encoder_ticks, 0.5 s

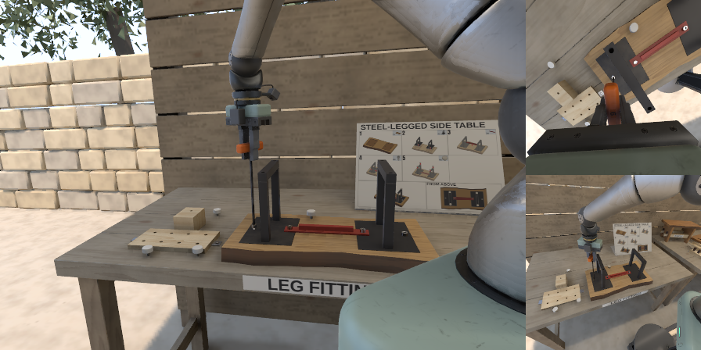R joints -20 42 -27 82 20 61 61, 636 35 227, 0 1 -100, -95 -32 0, 19. Torso joints 583. Camera -85 379 355, 86 -45 -22, -47 -88 -4
1818,2523,1745,2982,2280,2740,2738,19,583

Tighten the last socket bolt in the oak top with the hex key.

1731,2568,1592,2974,2397,2775,3330,0,582
